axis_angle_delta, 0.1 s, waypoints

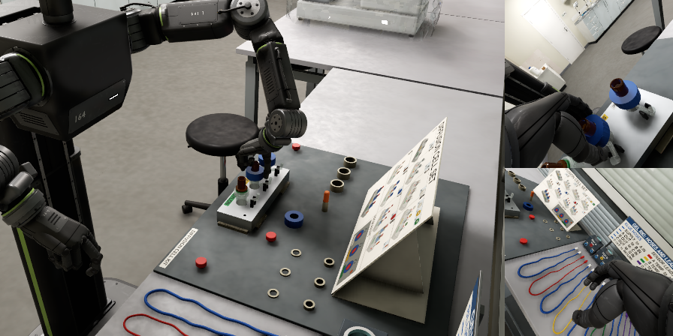R 362 -371 1026, 0 0 -100, 97 26 0, 42, tips 13 12 105, 20 66 105, 5 67 105, -8 33 55, -18 33 50. L 430 204 896, 0 0 -100, 98 -21 0, 56, tips 13 -5 105, 20 -73 105, 5 -73 105, -9 -35 53, -18 -33 49. Base. Camera 858 -802 1602, -33 77 -54, 91 41 3

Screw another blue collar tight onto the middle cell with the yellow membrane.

right position: 0.0 0.1 0.0; rotation: -0.96 -0.26 -0.04 0.1; gripper: 4.2; thumb: 0.0 0.1 0.0; index: 0.0 0.0 0.0; middle: 0.0 0.0 0.0; ring: 0.0 0.0 -0.1; little: 0.0 0.0 0.0
left position: -0.1 0.0 0.0; rotation: 0.00 0.00 1.00 59.7; gripper: 5.5; thumb: 0.0 -0.1 0.0; index: 0.1 0.0 0.0; middle: 0.0 0.0 0.0; ring: 0.0 0.0 0.2; little: 0.0 -0.1 0.0
base: 0.0 0.0 0.0
